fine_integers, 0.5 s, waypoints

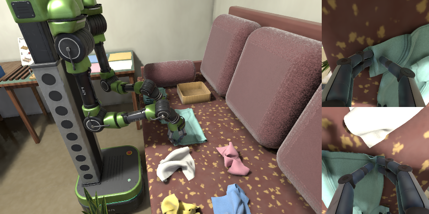R 478 -274 718, 0 0 -100, -99 -15 0, 7, tips 0 -13 146, 12 12 146, -12 12 146. L 425 -42 718, 0 -1 -100, 100 1 0, 14, tips 0 17 145, 12 -15 146, -12 -15 146. Base. Camera 322 -1043 1454, 9 83 -55, 99 -14 -5
47802,-27434,71768,23828,-20437,-23,740,0,-1289,14556,1152,1156,14622,-1151,1165,14643,42543,-4193,71798,22058,22288,-62,1418,0,1654,14523,1152,-1470,14639,-1151,-1478,14631,0,0,0

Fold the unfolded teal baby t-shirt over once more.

48446,-27373,71608,23832,-20443,-21,0,0,-300,14573,1152,446,14622,-1151,347,14661,43319,-4135,71518,22065,22300,-39,0,0,865,14498,1152,-650,14619,-1151,-723,14607,-21,3,0
